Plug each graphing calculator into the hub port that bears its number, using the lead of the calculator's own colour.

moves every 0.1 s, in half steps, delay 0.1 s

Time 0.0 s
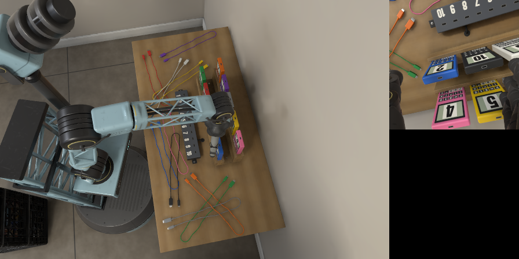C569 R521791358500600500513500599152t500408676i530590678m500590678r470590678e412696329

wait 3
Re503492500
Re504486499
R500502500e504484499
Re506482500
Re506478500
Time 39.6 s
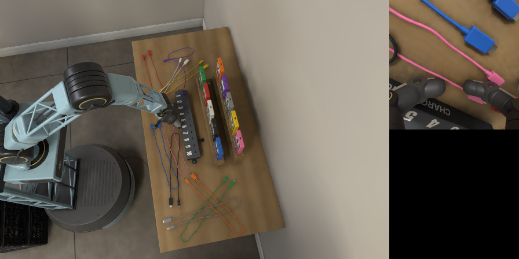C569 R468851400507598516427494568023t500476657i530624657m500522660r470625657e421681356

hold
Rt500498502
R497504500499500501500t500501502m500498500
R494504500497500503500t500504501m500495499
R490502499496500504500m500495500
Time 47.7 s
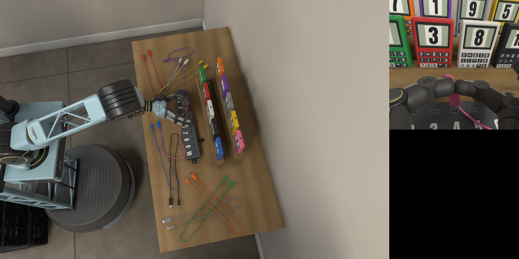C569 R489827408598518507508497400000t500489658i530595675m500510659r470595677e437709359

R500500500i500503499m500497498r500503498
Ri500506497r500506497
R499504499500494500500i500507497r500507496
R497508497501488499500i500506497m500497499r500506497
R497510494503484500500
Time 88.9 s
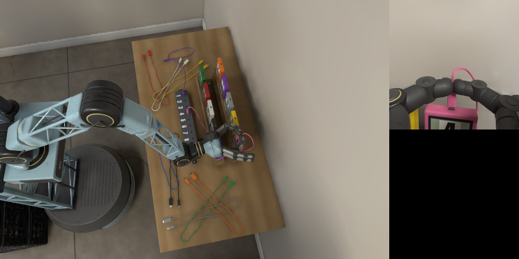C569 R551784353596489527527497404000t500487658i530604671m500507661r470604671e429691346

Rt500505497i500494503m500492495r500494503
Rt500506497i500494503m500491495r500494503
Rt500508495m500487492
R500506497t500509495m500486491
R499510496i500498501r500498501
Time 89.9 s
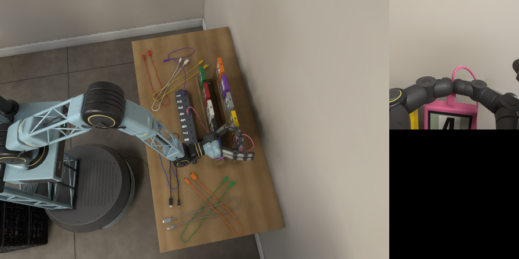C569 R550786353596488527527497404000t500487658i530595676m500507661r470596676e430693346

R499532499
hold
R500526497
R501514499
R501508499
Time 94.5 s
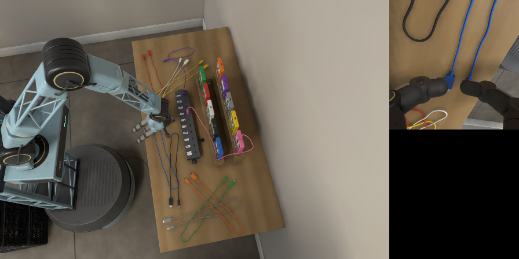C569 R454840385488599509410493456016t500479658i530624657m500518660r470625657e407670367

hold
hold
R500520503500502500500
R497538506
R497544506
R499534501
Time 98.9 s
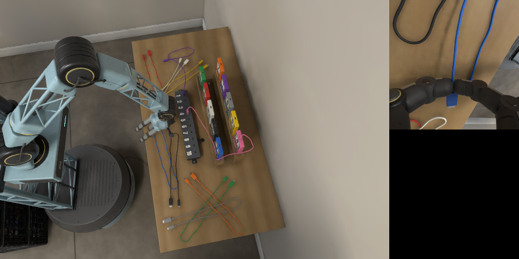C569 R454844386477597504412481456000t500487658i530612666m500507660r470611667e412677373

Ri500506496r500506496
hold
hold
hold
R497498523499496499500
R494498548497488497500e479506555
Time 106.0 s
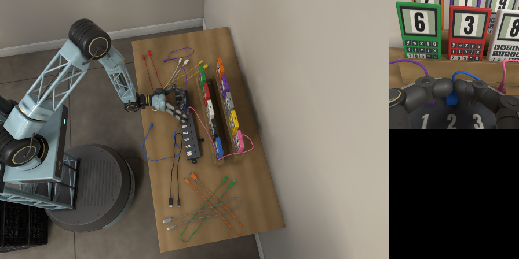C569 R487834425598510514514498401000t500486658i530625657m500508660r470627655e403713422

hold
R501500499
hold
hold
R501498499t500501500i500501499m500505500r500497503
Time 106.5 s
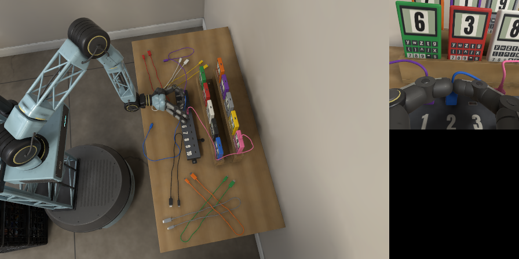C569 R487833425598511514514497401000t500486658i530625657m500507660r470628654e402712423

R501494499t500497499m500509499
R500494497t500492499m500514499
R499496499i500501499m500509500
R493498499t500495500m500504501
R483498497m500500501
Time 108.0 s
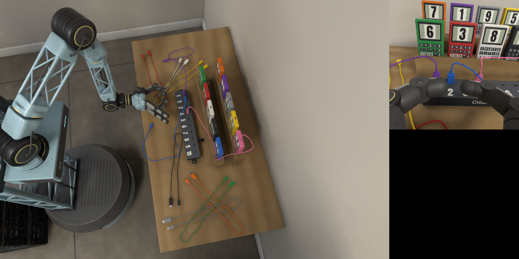C569 R462824420598514515515497401017t500479658i530624658m500519660r470625657e392701424

R475496463492484542500
R480502463490484547500e492398409
R482506462492488548500
R479508456497494551500
R477508455508506554500
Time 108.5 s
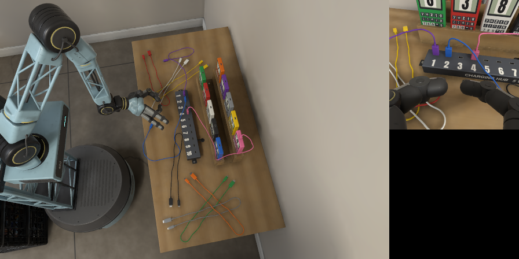C569 R455825411582551524528500404017t500479658i530624658m500519660r470625657e390676404

R477508455518520555500e489430395
R479508456523532554500e489444409
R482508459524538552500e497456412
R484508462524546549500e501466417
R484508465521554549500
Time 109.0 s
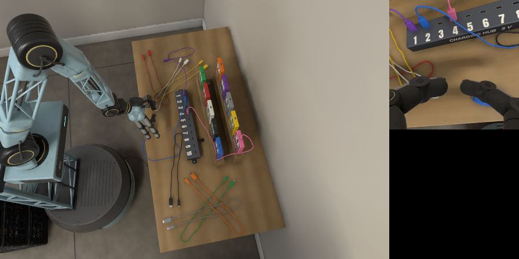C569 R448828399557580521497527404017t500479658i530624658m500519660r470625657e389660378

R486508469520558548500
R490506473520560545500
R492508475518564544500
R493506476517566542500
R494506480513566541500
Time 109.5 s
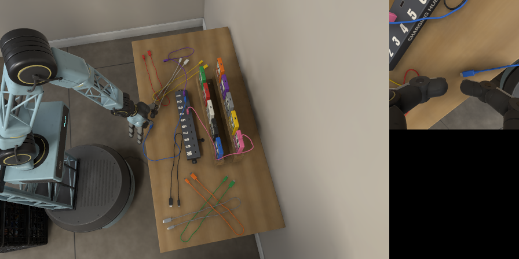C569 R443830391529595513435530430017t500479658i530624658m500519660r470625657e390656363

R494506480510566541500
R496510484506568540500e507514538
R496514484504566538500e516522541
R497520483501556533500e521528544
R497526486500540525500e523532548
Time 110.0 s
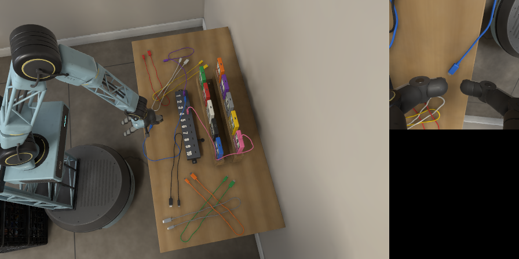C569 R441833386501599512401503485017t500479658i530624658m500519660r470625657e392659368

R497532492500522514500e521532544
R497534494500508506500e520528534
R497522497e511518520
Re504506507
hold
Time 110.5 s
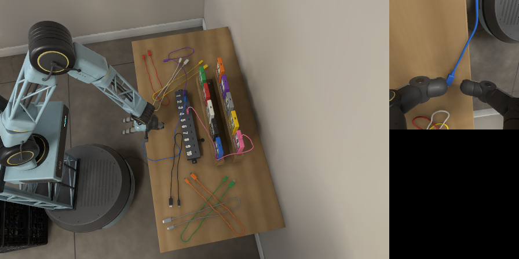C569 R440840384494599513400494499017t500479658i530624658m500519660r470625657e397666377

hold
R499522504
R499540507
R500544506
R499534501
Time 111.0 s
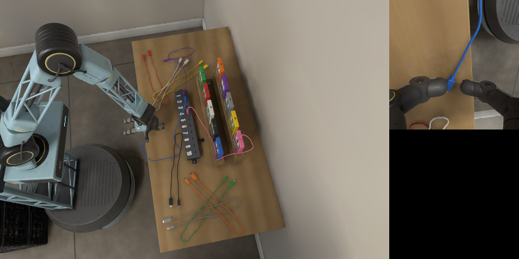C569 R440845385494599513400494499017t500479658i530624658m500519660r470625657e400669378

R499526499
R500520500
R500512500
R500506500
R499506499
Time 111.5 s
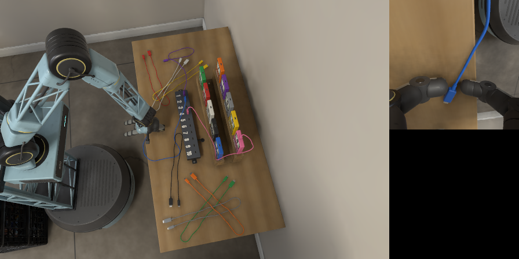C569 R440851386494599513400494499016t500479658i530624658m500519660r470625657e406673378

hold
hold
R497504497t500500501i500501499m500498500
R496504496t500504501m500495500
Rm500495500
Rm500495500
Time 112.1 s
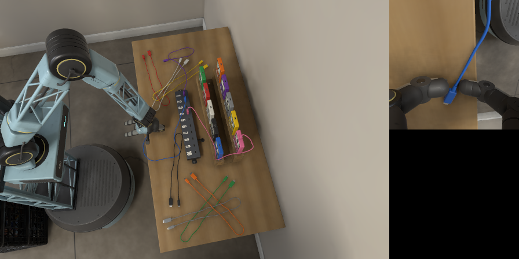C569 R440851385495599513400495499011t500482657i530623659m500516660r470625657e406674377

Rt500503501m500495500
Rt500503501m500495500
Rt500503501m500495500
Rt500503501m500495500
Rt500503501m500495500
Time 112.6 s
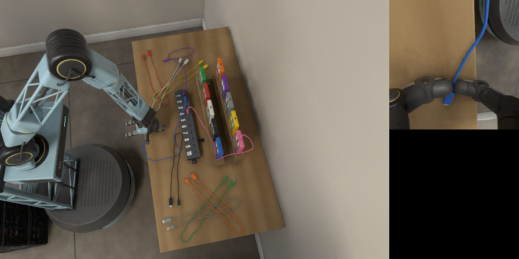C569 R440851385494599513400495499000t500486657i530623659m500509660r470625657e406674377

R497502500t500499501m500495500
R497496500t500501499m500497498r500499501
R497490500501500504500t500504498i500499501m500494496r500496503
R500482500501500510500t500506497i500494505m500492495r500492507
R503476500500498514500t500504499i500491507m500494497r500493506
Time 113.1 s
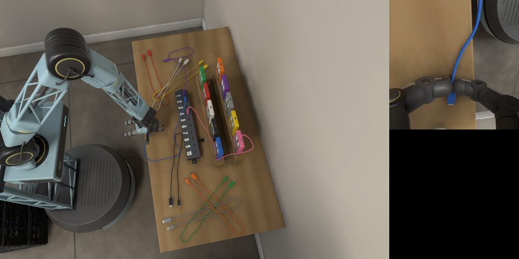C569 R440849385492599513400492499000t500486658i530622660m500507661r470622659e406673377

R504474501499498516500m500495497r500492506
R503476500500498514500i500494504
R501484499500498508500t500504498i500494504m500493496r500494504
Rt500503498i500493505m500494496r500492505
Ri500494504m500495497
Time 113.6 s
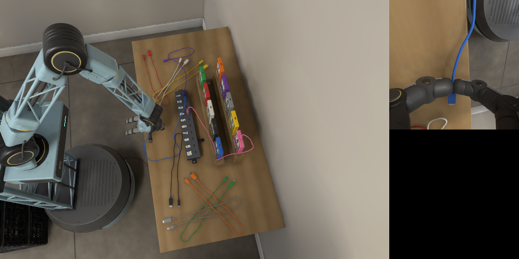C569 R440844385481597513402482498000t500487658i530610668m500507661r470612667e403673382

Ri500497502r500495503
R500496500i500500499r500496502
R500474503i500500499r500498501
R503444506500494500500i500499500
R504412510497476497500
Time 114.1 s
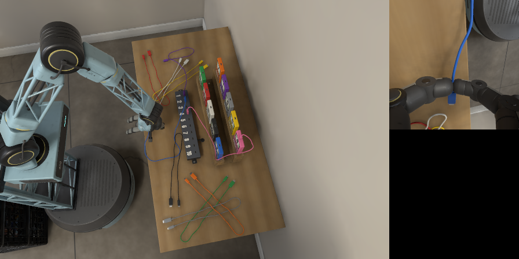C569 R440840386481597513402482497000t500487658i530606670m500507661r470604671e401671382

R507392516497458494500i500498501m500494496
R510386521496444493500t500504498i500497502m500493496r500498501
R511388520494434492500i500494503r500495502
R513394521494428492500t500505497i500493504m500492495r500493503
R513398521496426493500i500494503m500491495r500494503
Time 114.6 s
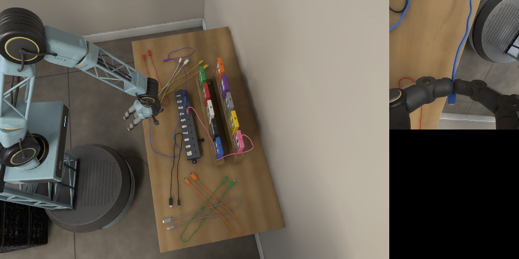C569 R442811390485599502413487453000t500487658i530601673m500507661r470601673e381656380

R514400523496426493500t500506497i500495502m500490494r500496502
R514402523496426493500r500497502
R513402524496426493500i500498501
R514402525496426493500
R517400525494428494500
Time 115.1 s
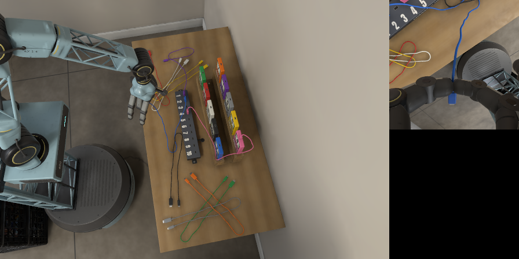C569 R446781396497599490469489405000t500487658i530595676m500507661r470595676e362644370

R518400527494428494500r500499500
R524400530494430494500
R528398531496434496500
R535396535494442497500
R541392538494450497500
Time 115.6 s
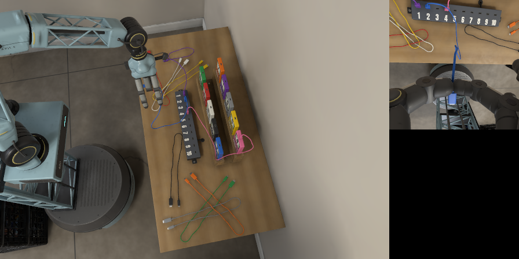C569 R452756403508599487526485405000t500487658i530595676m500507661r470594676e354641363

R547394541497468494500
R552396544501486490500
R559398545506496489500
R566404547508498486500
R575410544513498482500
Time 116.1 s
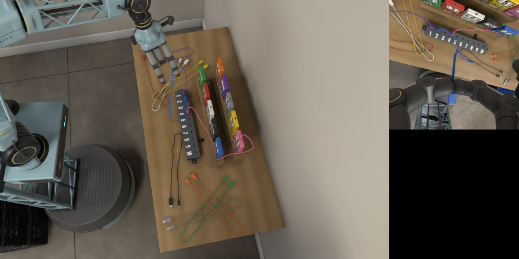C569 R466727414519598489545482412000t500487658i530595676m500507661r470594676e355641363

R581418541517498477500
R588434537520498475500
R595450533523498469500
R602474520525500466500
R599498503527500462500
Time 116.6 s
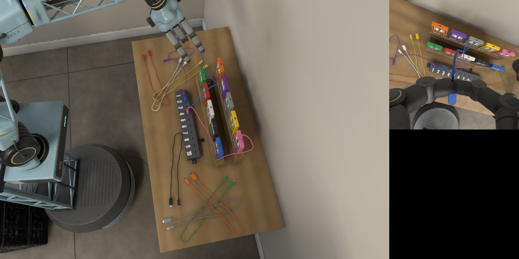C569 R493708425543590507543486411000t500487658i530595676m500507661r470594676e361643366

R586526479527500462500
R569546456525502463500
R551562432524506465500
R537574415521508467500
R524582405518510470500
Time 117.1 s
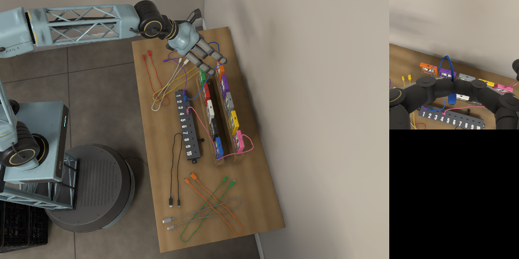C569 R510718414567571521538491408000t500487658i530595676m500507661r470594676e360641360

R516584402517510475500
R508578409513510479500
R507566419510510482500
R503560432508508483500t500505497
R504568425508508483500t500504498i500499500m500493496e533510487
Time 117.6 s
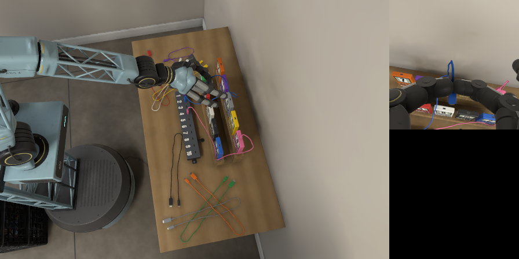C569 R514737392582552522529494404000t500487658i530595676m500507661r470594676e361640352

R508580412510510479500t500503498i500502499m500494496r500503499e548518494
R510588411510510476500i500504498m500493496r500504498e568526497
R510590408508508475500t500504497i500503499m500492495r500502499e585534500
R510590414508508475500t500504498m500493496e598544501
R511590421507508476500i500499500m500492496
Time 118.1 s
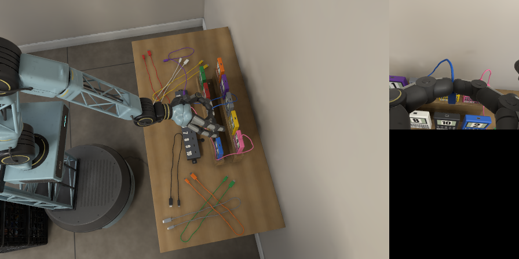C569 R516758368593532518520496402000t500487658i530598675m500507661r470597675e376646349

R517590429506506477500t500505497i500498501m500491495r500499501
R523588438504504482500i500498501r500498501
R528588446503504486500t500506497m500490494
R533582462m500491495r500498501
R533570476t500504498i500499501m500493496e568564500
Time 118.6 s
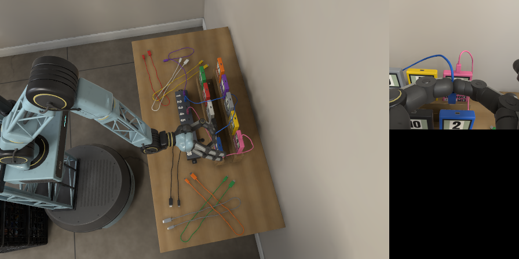C569 R522782351597516515516497401000t500487658i530596676m500507661r470596676e405664348

R528550489501500499500i500499500e547548504
R520532497
R510516499t500503498i500502499m500494497r500503499
Ri500506497r500506497
Ri500507497r500507497
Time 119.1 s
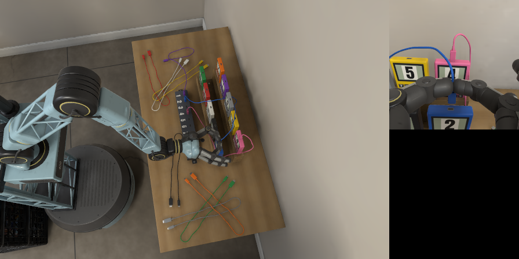C569 R528792349598515515516497401000t500487658i530597675m500507661r470597675e417675347

Ri500506497r500506497
Ri500505498
R499502499r500502498
R497510500i500502499r500502499
R497516500500498500500
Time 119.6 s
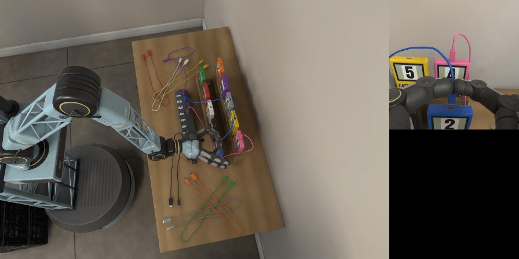C569 R528792349598515515516497401000t500487658i530604672m500507661r470603672e417675347

R500512500
R503508500
R504506501
R504508501
R503506500
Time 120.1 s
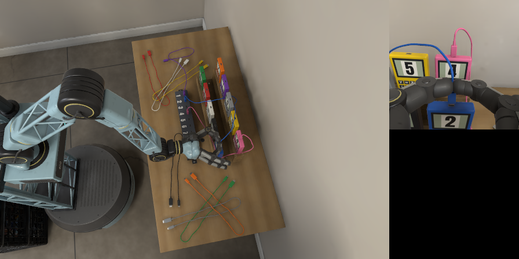C569 R528795349598515516517497401000t500487658i530605671m500507661r470605671e419678347

R500504500
hold
Rt500504498m500494496
Ri500498501m500493496r500498501
Rt500505497i500495503m500492495r500496502
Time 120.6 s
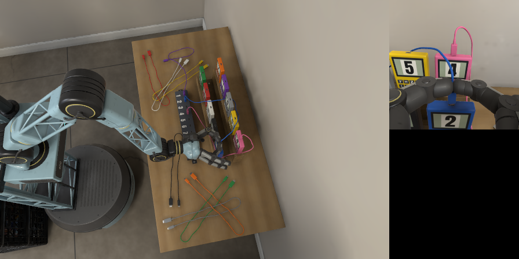C569 R528796349598515516517497401000t500487658i530604672m500507661r470605672e419678347

Rt500506496i500495503m500489493r500496502
R500504497t500509495i500495502m500486491r500496502
R500508497i500497501m500485490r500495502
R499516496i500497501r500495502
R497524497i500497501r500496502
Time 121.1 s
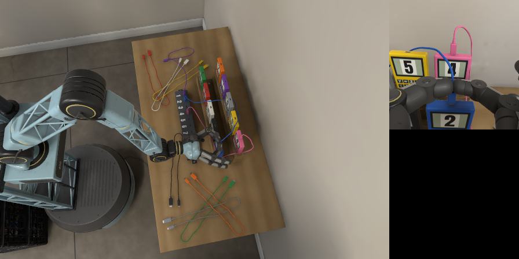C569 R528796349598515516517497401000t500487658i530598675m500507661r470598675e420679347

R499526499
R500526500i500498501r500498501
R499530499
R499534499
R499528499499500504500
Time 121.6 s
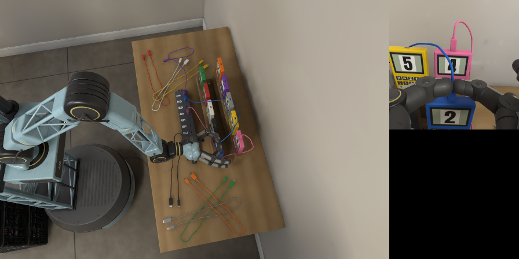C569 R528799349598514516517497401000t500486659i530595676m500507661r470595676e422681347

R500524500
R500512500
R500504500
R500502500
hold
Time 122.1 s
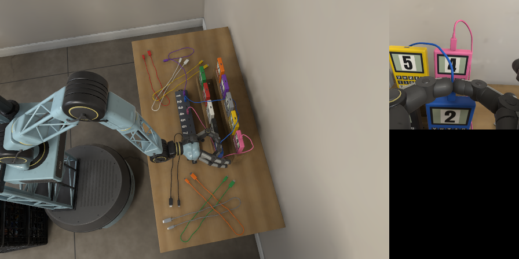C569 R528799349597516516517497401000t500486659i530595676m500507661r470595676e421680347

hold
R500500500t500510494
R500496500t500508495i500505498m500488492r500504498
R499494499t500501497i500515492m500499496r500516491
Rt500494499i500522487m500509498r500523486
R493496499t500493499i500520487m500511499r500520487
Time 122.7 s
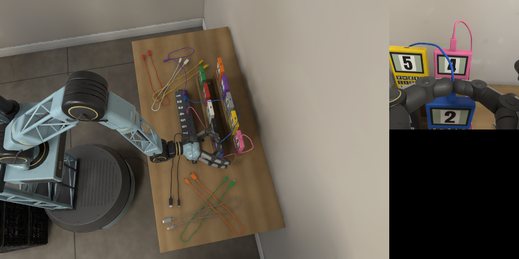C569 R528798348597516516517497401000t500486659i530600674m500507661r470600674e421680346

R483498497t500492500i500515489m500511501r500514490e497496506
R469496494t500496500i500509492m500506501r500509493e493490504
R458492494t500499500m500502500e486484500
R449486497e479478499
R445478510501500501500e469468503
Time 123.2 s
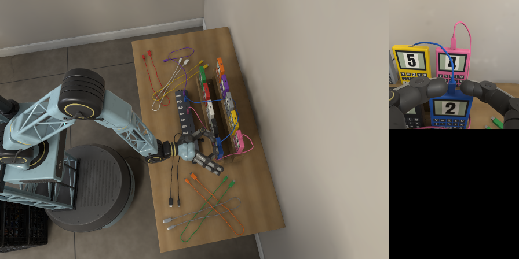C569 R522797347597516516517497401017t500479658i530623658m500519660r470623658e418677347

R439472541507498513500e445444507
R438470571514498528500e419426510
R445474589518498538500e407420511
R456482600521498544500
R465492603520500545500
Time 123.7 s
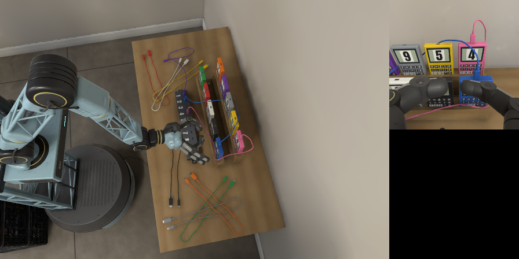C569 R506791361593531519517510402016t500479658i530624657m500519660r470624657e402662349

R465494606516500544500
R463498607511498542500
R465502609508498540500
R465506609504498538500
R465508612501498535500
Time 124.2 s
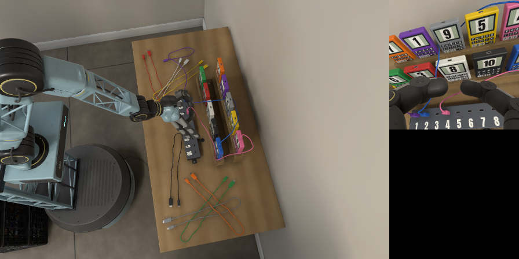C569 R496791390576560526509530405016t500479658i530624657m500519660r470624657e386651352

R463506613501498533500
R463510610500496531500
R465512603497496528500
R467512598494496525500
R467512600493496524500e493518569
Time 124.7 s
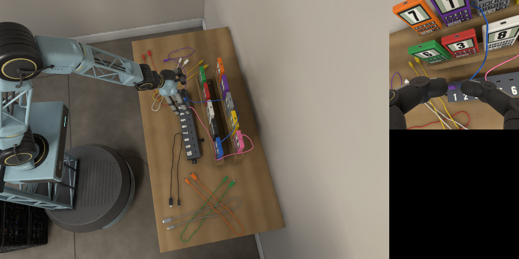C569 R486794420554579528501533405016t500479658i530624657m500519660r470624657e382652366

R467516606492496525500e500526568
R466520607489496528500e504534575
R465524612486496528500e510542578
R466526610484492527500e518550578
R467530606483490528500
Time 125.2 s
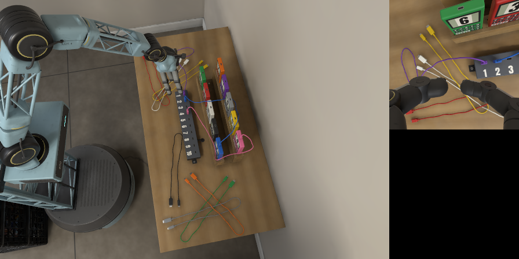C569 R476798450531592522497524403016t500479658i530624657m500519660r470624657e382660386

R469536602480488528500
R470542598480486528500
R473548589482488527500
R479552575482490524500
R479558566483490523500
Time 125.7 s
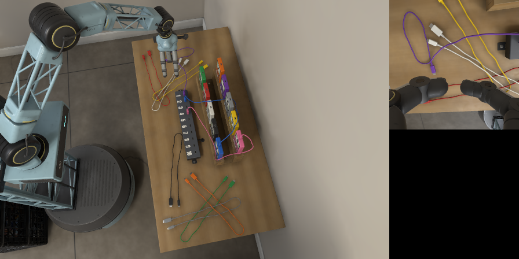C569 R468809477505600506503506400016t500479658i530624657m500519660r470624657e390680408

R482570558486492520500
R486580551489494517500
R487584538493496510500
R492582525499498504500
R494566511
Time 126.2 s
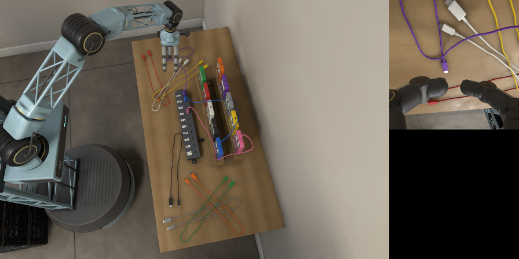C569 R463830493487599492511493401016t500479658i530624657m500519660r470624657e400712425

R499548504
R499528501
hold
hold
hold
